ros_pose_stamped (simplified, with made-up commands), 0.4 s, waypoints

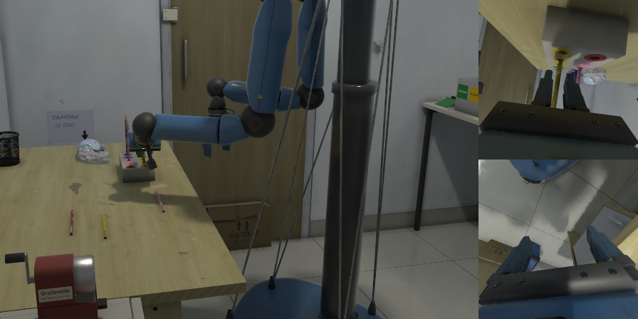R 363 -139 41, 0 0 -100, 32 95 0, 94. L 515 119 86, 41 -71 -57, 87 50 0, 22. Base. Camera -309 1665 576, 30 -91 -28, -95 -31 1
right_pose: {position: {x: 0.3628, y: -0.1390, z: 0.0409}, orientation: {x: 0.160, y: 0.987, z: -0.001, w: 0.001}}
right_gripper: {position: 0.0940}
left_pose: {position: {x: 0.5155, y: 0.1186, z: 0.0860}, orientation: {x: 0.442, y: 0.766, z: -0.232, w: 0.404}}
left_gripper: {position: 0.0223}
base: {forward: 0.0000, left: 0.0000, turn_left: 0.000}

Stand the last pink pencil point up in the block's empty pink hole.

left_pose: {position: {x: 0.4739, y: 0.1785, z: 0.0781}, orientation: {x: 0.474, y: 0.832, z: -0.143, w: 0.249}}
base: {forward: 0.0001, left: 0.0000, turn_left: 0.000}
